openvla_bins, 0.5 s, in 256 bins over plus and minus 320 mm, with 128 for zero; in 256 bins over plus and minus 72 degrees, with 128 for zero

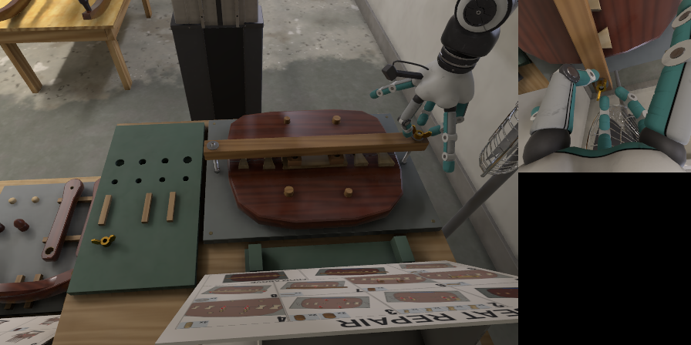R 333 -94 669, -1 62 79, 92 -31 25, 38, tips 0 -27 147, 112 -36 129, 16 21 147, -16 22 146, -113 -37 129. Base. Camera 1435, 1 -61 -79

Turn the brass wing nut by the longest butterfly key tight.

128 128 128 128 128 128 30 128 130 127 128 128 128 127 126 127 129 126 128 128 128 128 128 128 128
